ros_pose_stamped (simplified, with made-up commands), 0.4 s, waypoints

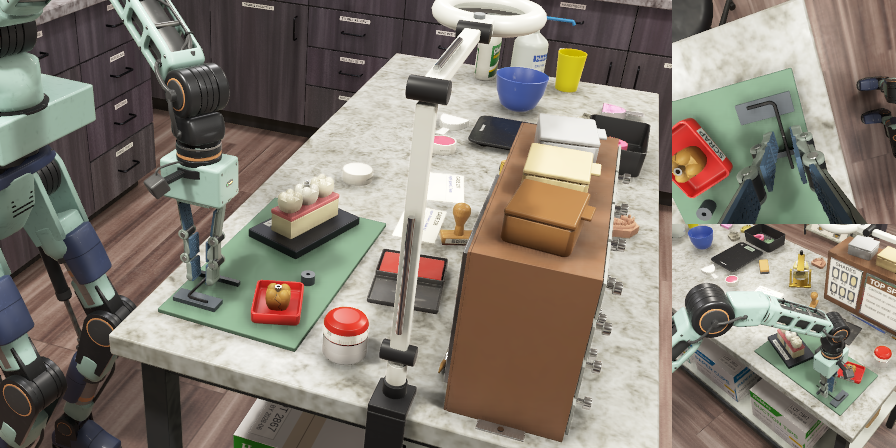R 597 -222 41, 1 -1 -100, -100 -3 -1, 20. Base. Camera 1164 -1109 701, -33 81 -48, 92 40 5
pose: {position: {x: 0.5970, y: -0.2218, z: 0.0411}, orientation: {x: 0.718, y: -0.696, z: 0.009, w: 0.001}}
gripper: {position: 0.0200}
base: {forward: 0.0000, left: 0.0000, turn_left: 0.000}

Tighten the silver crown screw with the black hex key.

pose: {position: {x: 0.5733, y: -0.2114, z: 0.1122}, orientation: {x: 0.716, y: -0.694, z: 0.074, w: -0.026}}
gripper: {position: 0.0339}
base: {forward: 0.0001, left: 0.0000, turn_left: 0.000}
